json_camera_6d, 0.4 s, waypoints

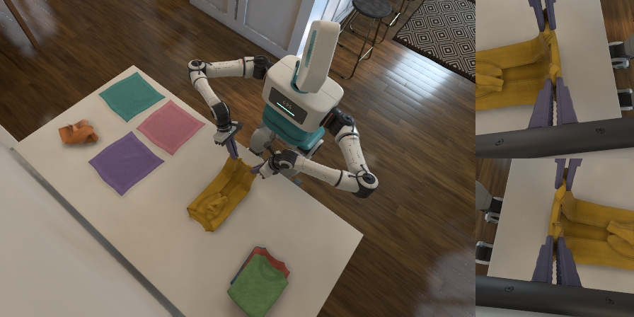R -14 -13 1373, 24 72 65, -61 63 -48, 6. L 75 55 1346, -47 21 86, 61 -63 48, 6. Base. Camera 2128, 9 -47 -88
{"right": {"position": [-0.014, -0.013, 1.373], "rotation": [0.757, 0.280, -0.591, -0.609, 0.632, -0.479], "gripper": 0.006}, "left": {"position": [0.075, 0.055, 1.346], "rotation": [-0.640, -0.750, -0.167, 0.611, -0.628, 0.482], "gripper": 0.006}, "base": [0.000, 0.000, 0.000]}

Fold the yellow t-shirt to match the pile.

{"right": {"position": [-0.014, -0.013, 1.373], "rotation": [0.756, 0.280, -0.591, -0.609, 0.632, -0.479], "gripper": 0.007}, "left": {"position": [0.076, 0.055, 1.345], "rotation": [-0.641, -0.748, -0.169, 0.611, -0.632, 0.477], "gripper": 0.006}, "base": [0.027, 0.000, 0.000]}
